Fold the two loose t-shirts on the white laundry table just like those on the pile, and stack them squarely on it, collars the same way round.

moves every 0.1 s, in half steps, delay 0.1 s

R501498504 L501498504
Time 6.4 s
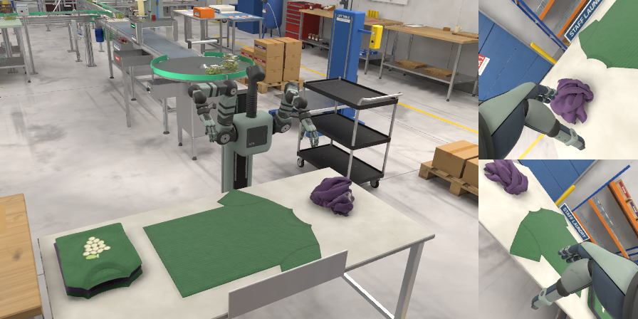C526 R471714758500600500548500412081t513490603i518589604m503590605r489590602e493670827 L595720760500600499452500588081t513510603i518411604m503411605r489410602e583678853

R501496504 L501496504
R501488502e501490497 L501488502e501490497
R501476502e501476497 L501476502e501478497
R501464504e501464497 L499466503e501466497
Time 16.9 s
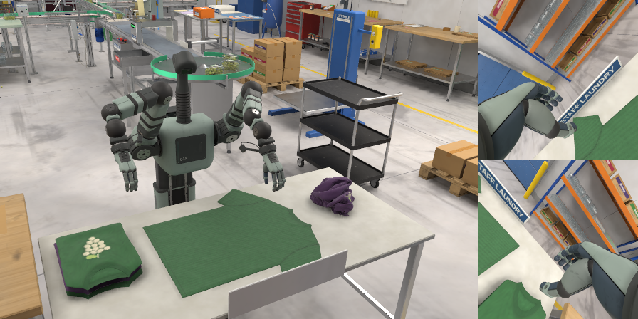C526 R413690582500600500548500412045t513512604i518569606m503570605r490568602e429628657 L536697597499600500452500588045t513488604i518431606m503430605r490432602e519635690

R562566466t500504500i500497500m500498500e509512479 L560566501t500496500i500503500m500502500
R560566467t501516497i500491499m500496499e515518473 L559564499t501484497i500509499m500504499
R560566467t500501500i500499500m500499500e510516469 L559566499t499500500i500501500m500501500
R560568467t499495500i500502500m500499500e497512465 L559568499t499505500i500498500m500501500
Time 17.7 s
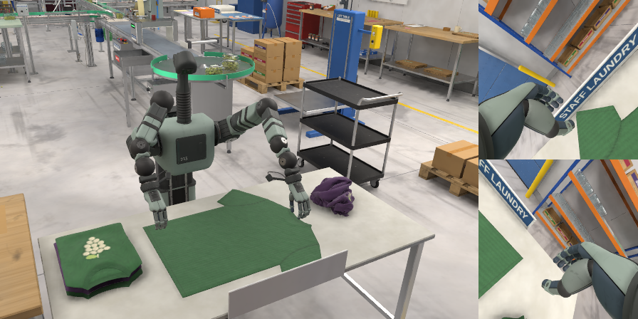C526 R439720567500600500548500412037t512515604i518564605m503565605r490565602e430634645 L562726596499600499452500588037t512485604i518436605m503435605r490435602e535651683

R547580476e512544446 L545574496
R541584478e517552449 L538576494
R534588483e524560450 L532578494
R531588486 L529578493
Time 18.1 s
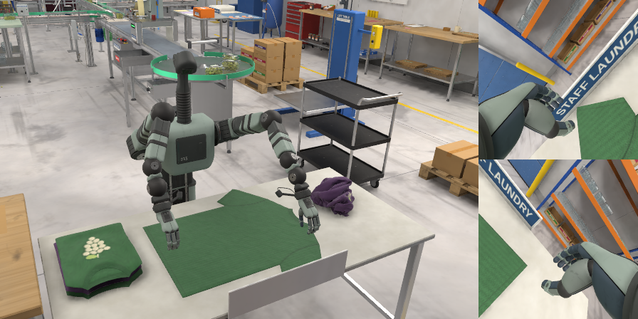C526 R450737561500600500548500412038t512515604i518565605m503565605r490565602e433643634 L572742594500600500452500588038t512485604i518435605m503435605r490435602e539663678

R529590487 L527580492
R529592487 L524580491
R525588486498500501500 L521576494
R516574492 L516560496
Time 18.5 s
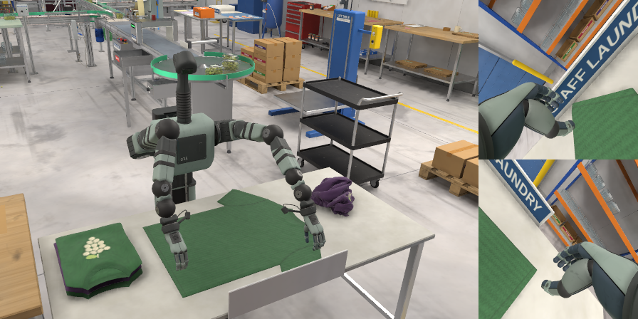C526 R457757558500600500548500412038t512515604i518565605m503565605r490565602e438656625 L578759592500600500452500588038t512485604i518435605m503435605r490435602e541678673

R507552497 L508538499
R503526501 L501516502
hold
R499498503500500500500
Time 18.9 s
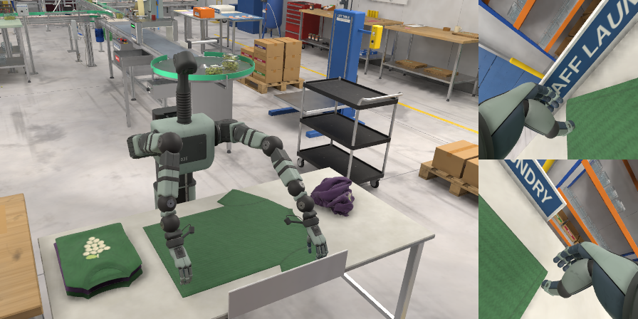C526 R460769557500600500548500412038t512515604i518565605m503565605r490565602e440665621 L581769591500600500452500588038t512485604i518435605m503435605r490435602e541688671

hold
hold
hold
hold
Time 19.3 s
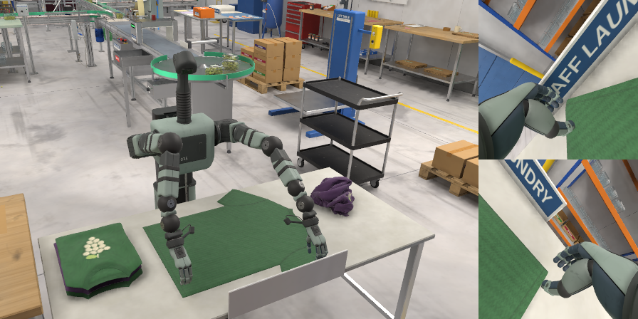C526 R460769557500600500548500412038t512515604i518565605m503565605r490565602e440666621 L581769591500600500452500588038t512485604i518435605m503435605r490435602e541688671

R497496503 L495496504
hold
hold
hold
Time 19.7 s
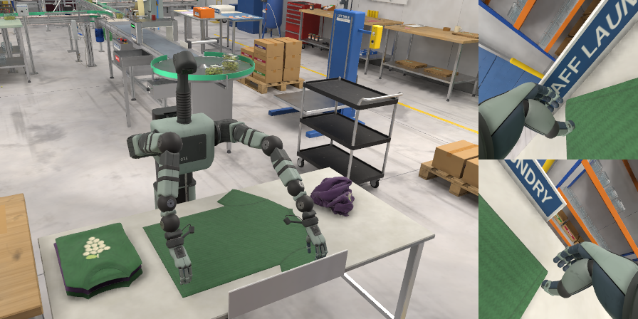C526 R459769557500600500548500412038t512515604i518565605m503565605r490565602e440665621 L580769591500600500452500588038t512485604i518435605m503435605r490435602e541687671

R499506503 L499504503
R499512503 L498512501
R501520504 L499520496
R502526506 L500524494
R502530506 L499528496
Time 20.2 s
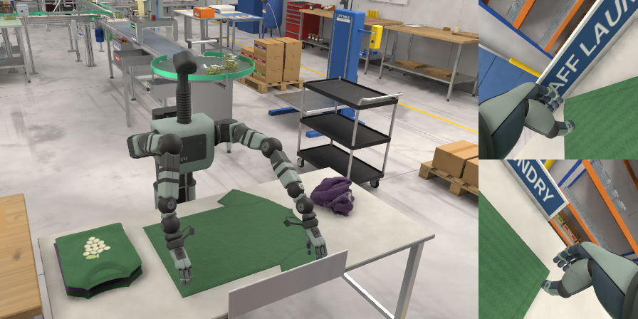C526 R460771557500600500548500412038t512515604i518565605m503565605r490565602e440667620 L580771590500600500452500588038t512485604i518435605m503435605r490435602e540690670

R500530504 L499528496
R499530503 L497528499
R499528503 L497528503
R499524503 L498522505
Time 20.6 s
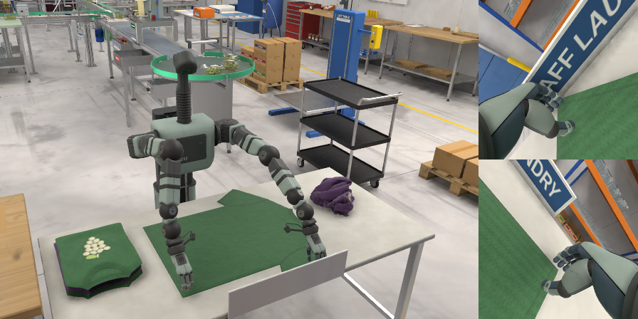C526 R460778558500600500548500412038t512515604i518565605m503565605r490565602e441672619 L581778589500600500452500588038t512485604i518435605m503435605r490435602e538699669

R499516503 L497514503
R499508503 L497506503
hold
hold
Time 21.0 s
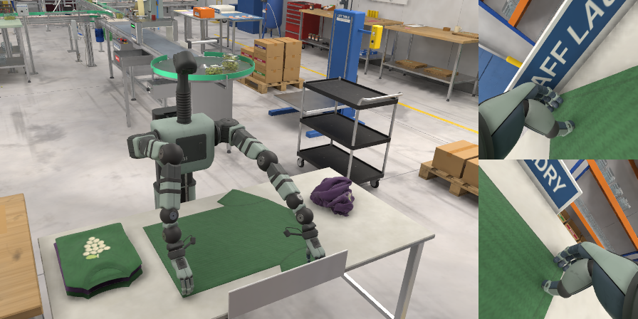C526 R460782558500600500548500412038t512515604i518565605m503565605r490565602e441675618 L581782589500600500452500588038t512485604i518436605m503435605r490435602e537704668

R498502501 L496500506
R498508501 L498502505
R498510501 L498504505
R499510503 L496506506
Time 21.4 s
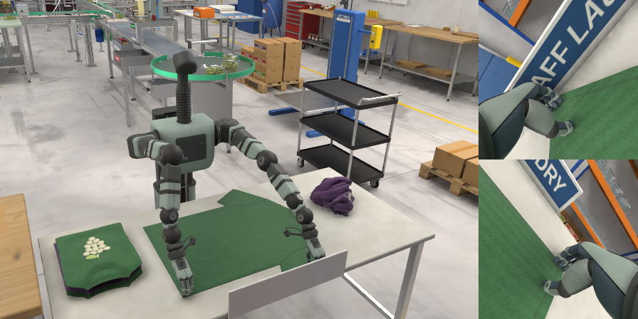C526 R460782558500600500548500412038t512514604i518564605m503565605r490565602e441676618 L581782589500600500452500588038t512485604i518436605m504435605r490435602e536705668

R499512503t500499501 Lt501501501
hold
Rt501500501
R497512503
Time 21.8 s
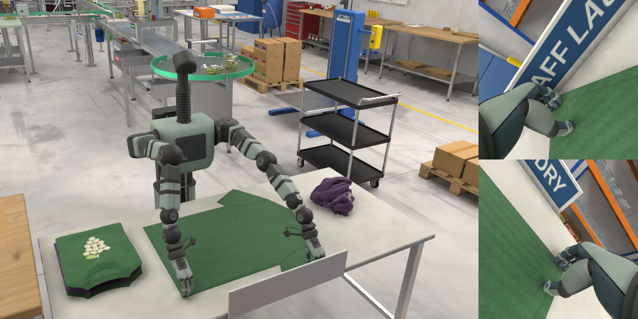C526 R460782558500600499548499412038t512514604i518564605m503564605r490565602e441677617 L581782589500600499452501588038t512485605i518435605m504435605r490435602e536706668

Rt501502500i500499500m500499500r500498500 Lt500498500i500502500m500502500r500502500
R495508504t500505500i500495500m500495500r500495500 L496504506t500495500i500505500m500505500r500505500
R494502507r500495500 L495502508
R495502508t500505500i500495500m500495500r500495500 L495502508t500495500i500505500m500505500r500505500
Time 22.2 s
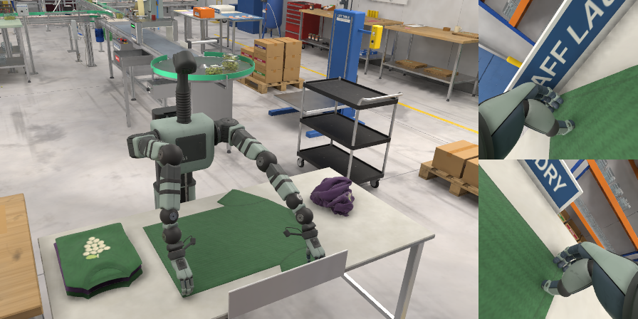C526 R460782558500600500548500412034t512515605i518562605m503562605r490562602e441676617 L581782589500600500452500588033t512484605i518438605m504438605r490438602e536705668

Rt500505500i500495500m500495500r500495500 L495502508t500495500i500505500m500505500r500505500
R496502508t500505500i500495500m500496500r500495500 L495502510t500495500i500505500m500505500r500505500
Rt500505500i500495500m500495500r500495500 L495502510t500494500i500505500m500505500r500505500
R496502506t500505500i500495500m500495500r500495500 L495502508t500494500i500505500m500505500r500505500
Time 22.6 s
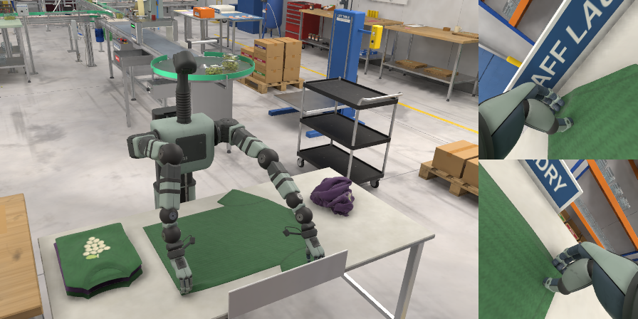C526 R460782559500600500548500412024t513520605i518556605m503556605r490556602e441676618 L580782590500600500452500588023t513479605i518443605m504444605r490444602e538702669

R496502506t500506500i500495500r500495500 L495502508t500494499i500505500m500505500r500505500
R496502506i500495500m500495500r500495500 L495504508t500494499i500505500m500505500r500505500
R496504508t500506500i500495500m500495500r500494500 L495504508t500494500i500505500m500505500r500505500
Rt500506500i500494500r500494500 L495502508t500495500i500505500m500505500r500505500
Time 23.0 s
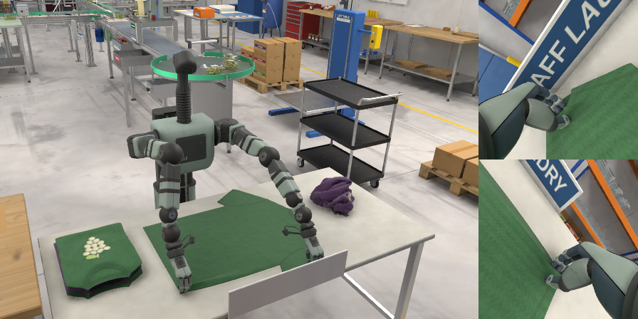C526 R459782560500600500548500412014t513525605i518551606m504551605r490551602e441675618 L580782591500600500452500588012t512474604i518449605m504450605r490450602e539700669

R496504508t500507500i500494500m500495500r500494500 L495502508t500495500i500505500m500505500r500505500
Rt500507499i500494500m500495500r500494500 L496504508t500494500i500506500m500505500r500505500
R496504506t500508499i500493499m500495500r500494500 L496504508t500494500i500506500m500505500r500506500
Rt500508499i500493498m500495500r500494500 Lt500494500i500506499m500505500r500506500
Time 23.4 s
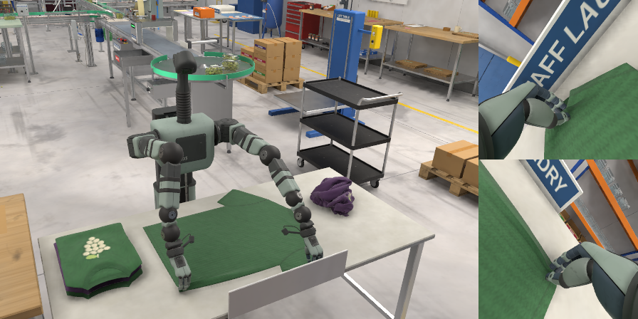C526 R459782561500600500548500412004t513529605i518546606m503546606r490544603e441675618 L579782592500600499452501588002t512469605i518454606m504455605r490455602e539698670

Rt500503499i500495498m500494499 Lt500492499i500507498m500506500r500506500
Ri500497499m500493499r500497499 L498504505t501494499i500504499m500503499
Rt500511497i499494498m500497498 Lt502482494i499510496m500505497
Rt502524491i498488495m501495496 Lt503471487i498517493m501508495
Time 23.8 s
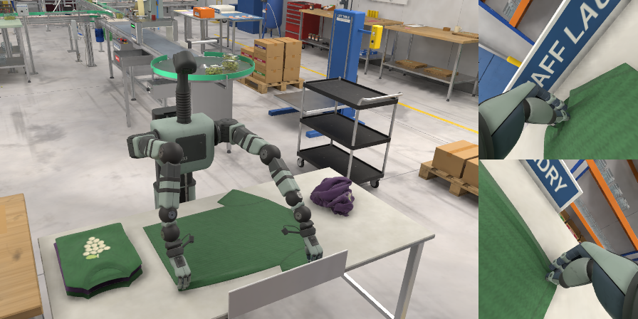C526 R459782561500600500548500412002t513528606i518544606m503542606r489538602e441674618 L579782592500600499452501588000t512468606i518456606m503457606r489462603e540698670

Rt504534485i498482492m501493495 Lt505463481i497521490m501511494
Rt504535482i498480490m501491494 Lt505464481
hold
hold
Rm500490495
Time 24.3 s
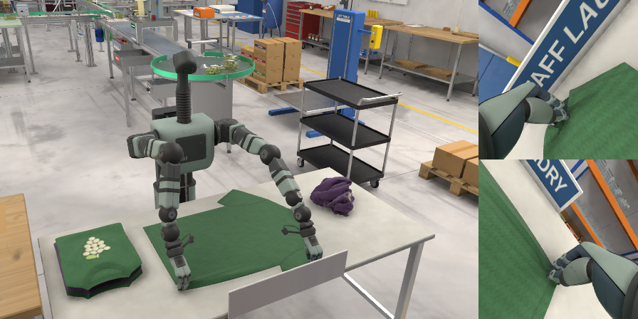C526 R458782561500600500548500412000t513532605i518544606m505543605r489538602e441674618 L579782592500600500452500588000t512467606i518457606m504458606r490462603e540698670

hold
R500504504 L497502503
R500500504 L498494505
R500494504500500500500 L496480506500502500500
R498488505497500499500 L495464508
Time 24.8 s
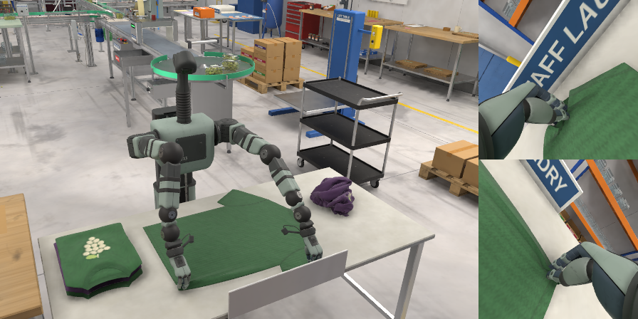C526 R458782561500600500548500412000t513532605i518544606m506543606r489538602e441674618 L579781592500600500452500588000t512467606i518457606m504458606r490462603e540697670

R496482508495500498500 L493450511497502499500
R496478508495500498500 L493444515497502499500
R495478508497500497500 L490446519497502499500
R494480507497500497500 L489450521497502499500
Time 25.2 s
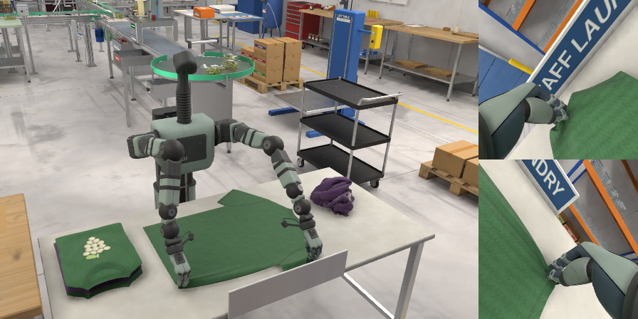C526 R458779562501600497548497412000t513532605i518544606m506543606r489538602e442671620 L578773594501600499453501588000t512467606i518457606m504458606r490462603e542686672

R494482507495500498500 L488452524
R495484510495500498500 L485454527497502499500e512454526
R494484513 L482458530e514458531
R492486514497500497500 L481460535497502499500
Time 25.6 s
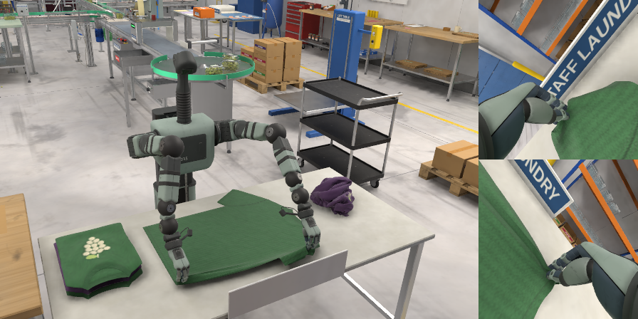C526 R458775563503600494548493413000t513532605i518544606m506543606r489538602e442668621 L576763598501600497455503589000t512467606i518457606m504458606r490462603e545674678

R492488514495500498500 L481462535
R492488514495500498500e491488499 L480466537500504500500
R493488515e483486496 L478468538500504500500
R490488514497500497500 L477472541497502499500
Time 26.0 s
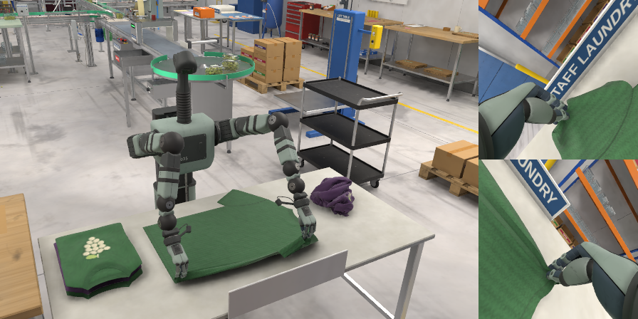C526 R456773566504600491548490413000t513532605i518544606m506543606r489538602e441665622 L572755605502600495456505590000t512467606i518457606m504458606r490462603e547665685

R490490514 L477474541
R492492512497500499500 L481480535
R495494508497500499500 L484486525500502500500
R498496505 L490492514
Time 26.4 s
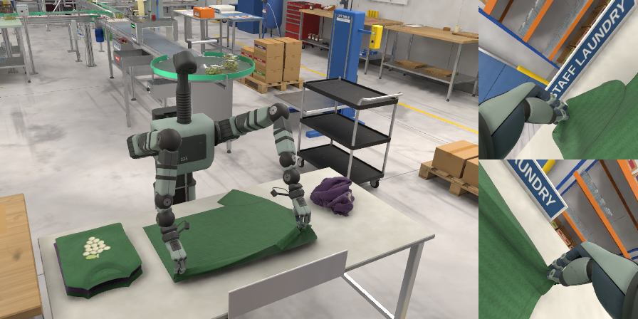C526 R455771568506599489548488413000t513532605i518544606m506543606r489538602e439662622 L568750613503600494457506590000t512467606i518457606m504458606r490462603e548658693

hold
hold
hold
hold
hold
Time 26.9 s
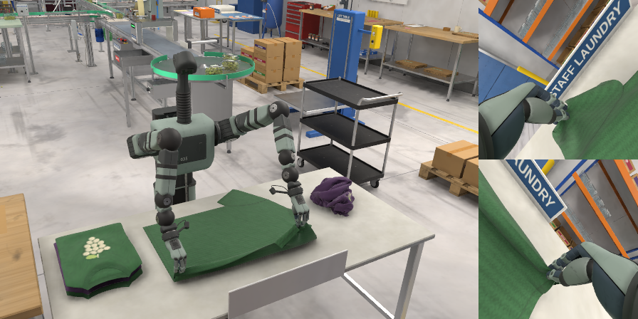C526 R455770569506599489548487413000t513532605i518544606m506543606r489538602e439662623 L567749615502600494458506590000t512467606i518457606m504458606r490462603e548656694

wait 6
R495498504 L493494511
R493496509497500499500 L488490524497502499500
R490492514 L480486537
R492492518495500498500 L473484547497502499500
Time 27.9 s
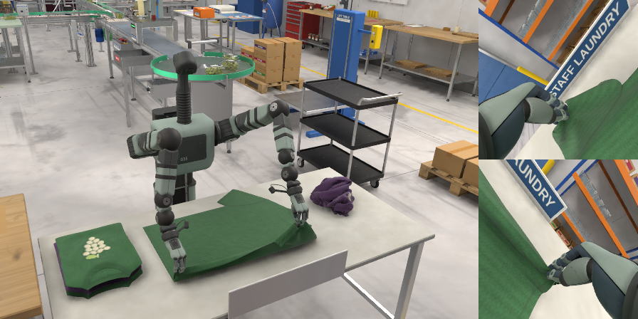C526 R454770569506599488548487413000t513532605i518544606m506543606r489538602e439662623 L566749617503600494458507591000t512467606i518457606m504458606r490462603e549655696

R490494519495500498500 L470486552
R490496519497500497500 L471490554498502501500
R489496517497500497500 L470494552497502499500
R488498519495500498500 L470500552497502499500
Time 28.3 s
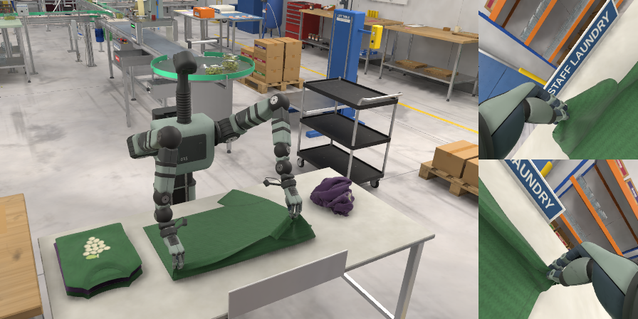C526 R453769573508599485547483414000t513532605i518543606m506543606r489538602e439660624 L561746627503600492459509591000t512467606i518457606m504458606r490462603e549651705

R488500519 L468504552499504498500
R490500519497500497500 L471506554
R490500519497500497500 L471506554498502501500
R488502519495500498500 L470510552498502501500
